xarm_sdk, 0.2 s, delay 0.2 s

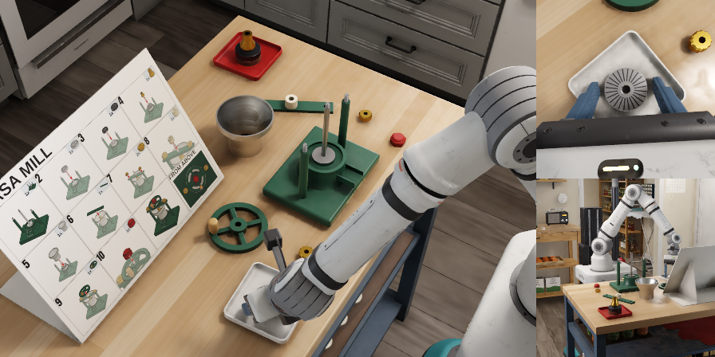R 478 280 21, 43 -26 -87, -52 -85 0, 72. Base. Camera 142 834 1116, 33 -55 -77, -86 -52 0
arm.set_servo_cartesian([478.1, 280.5, 20.8, 180.0, -30.0, -31.6])
arm.set_gripper_position(560)
base.move(0.0, 0.0, 0.0)

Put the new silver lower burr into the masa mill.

arm.set_servo_cartesian([478.2, 280.5, 20.6, 180.1, -30.0, -31.7])
arm.set_gripper_position(335)
base.move(0.1, 0.0, 0.0)
